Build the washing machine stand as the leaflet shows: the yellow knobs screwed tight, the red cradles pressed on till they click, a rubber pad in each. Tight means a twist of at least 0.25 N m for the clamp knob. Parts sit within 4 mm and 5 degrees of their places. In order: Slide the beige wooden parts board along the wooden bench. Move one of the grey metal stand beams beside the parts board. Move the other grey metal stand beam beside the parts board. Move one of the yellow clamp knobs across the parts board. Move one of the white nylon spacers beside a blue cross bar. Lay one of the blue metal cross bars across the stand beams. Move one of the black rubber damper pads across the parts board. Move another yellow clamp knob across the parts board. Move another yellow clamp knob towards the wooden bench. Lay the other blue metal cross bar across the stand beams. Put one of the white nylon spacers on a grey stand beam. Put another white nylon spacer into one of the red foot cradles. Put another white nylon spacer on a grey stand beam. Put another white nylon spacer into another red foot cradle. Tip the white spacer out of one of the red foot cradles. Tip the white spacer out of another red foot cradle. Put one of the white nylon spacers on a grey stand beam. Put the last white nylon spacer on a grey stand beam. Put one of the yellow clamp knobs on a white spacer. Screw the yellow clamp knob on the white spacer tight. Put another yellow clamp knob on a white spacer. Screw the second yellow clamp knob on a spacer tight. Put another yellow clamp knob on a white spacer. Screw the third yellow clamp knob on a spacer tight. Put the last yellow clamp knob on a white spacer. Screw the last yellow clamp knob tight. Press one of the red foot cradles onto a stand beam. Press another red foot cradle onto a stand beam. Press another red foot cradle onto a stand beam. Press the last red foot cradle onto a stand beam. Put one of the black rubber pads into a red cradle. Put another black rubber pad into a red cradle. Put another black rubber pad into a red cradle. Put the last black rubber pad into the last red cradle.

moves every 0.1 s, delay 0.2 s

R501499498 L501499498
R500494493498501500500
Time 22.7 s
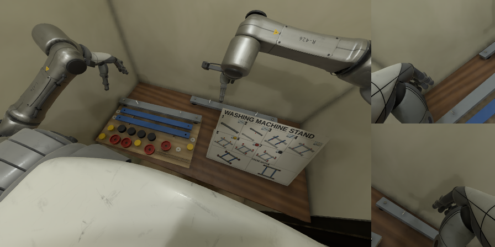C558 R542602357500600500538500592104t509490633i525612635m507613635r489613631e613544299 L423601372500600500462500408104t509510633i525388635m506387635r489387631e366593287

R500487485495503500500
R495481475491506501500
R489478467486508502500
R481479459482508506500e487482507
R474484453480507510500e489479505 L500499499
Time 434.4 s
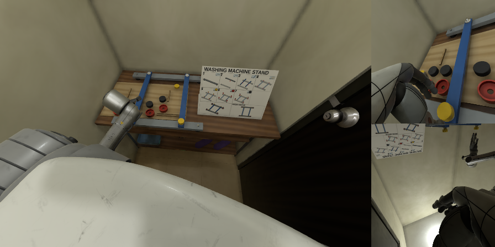C558 R571632213549418528441491580104t509490633i525612635m507613635r489613631e533604137 L420649360500600500560500420048t513481634i525416636m507418636r489457572e400632267

L501501500r500500501
L501510501
L501519502
L501522502
L500520501
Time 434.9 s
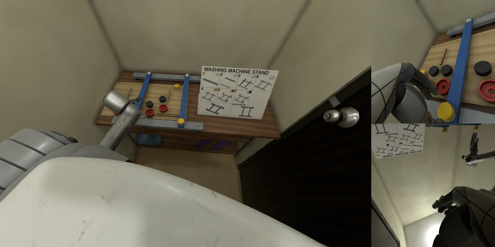C558 R571632213550418528441491580104t509490633i525612635m507613635r489613631e533604137 L420650360500600500561500420045t514480634i525418636m507419635r489457571e400633267

L500515500
L501511499
L501506499
L501502500
hold
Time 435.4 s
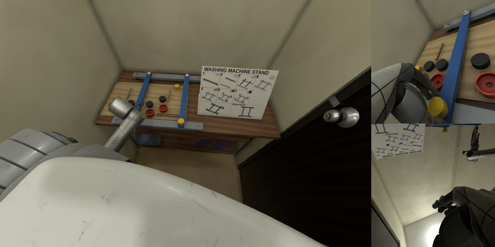C558 R571632213550418528441491580104t509490633i525612635m507613635r489613631e533604137 L420660361500600500561500420045t514480634i525418636m507419635r489457571e402634263

hold
Lt500498500i500503500m500502500
L501499500500502500500t501494500i500506500m500506500
Lt501491500i500509500m500509500
L501499500500505500500t502490500i500506500m500505500e491495498
L501500500500518500500t500501500i500506500m500505500e475485492
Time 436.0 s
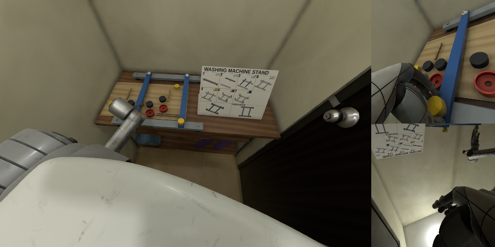C558 R571632213550418528441491580104t509490633i525612635m507613635r489613631e533604137 L420660361500600500559500419038t514476634i525423636m507423636r489457571e401634263

L500500500500531500500t500493498i500505498m500504498
L499499500500539500500t502477493i499512496m500512495r500499497
L500499500501538499500t504461485i498518493m500517492r500500497
L502498500501525499500t504460483i497521493m499517493r500500497
Lt504460483i497523492m500516493r500500497
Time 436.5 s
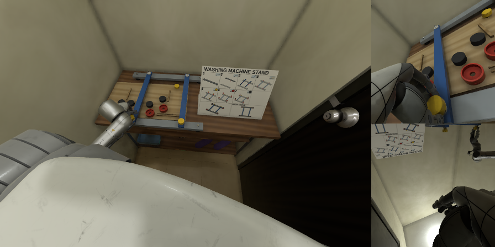C558 R571632213549418528441491580104t509490633i525612635m507613635r489613631e533604137 L420661361499600499519500402028t515472634i526427635m506429634r489456569e388625259

Lt504461483r500500497
L503498501t504463485m501515494r500500497
Lt502473491i499517495m500511496
Lt501490498i500506499m500504499r500500501
Lt500501500i500499500m500500499
Lm500499500
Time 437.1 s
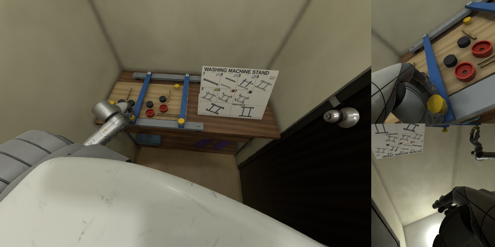C558 R571632213549418528441491580104t509490633i525612635m507613635r489613631e533604137 L420661361499600500506500400027t515471633i525426635m506430634r489456564e381619258

Li500499500
Lt500500499m500499500
Lt500502500i500497500m500497500
Lt500503499i500496499m501496499
Li500497500
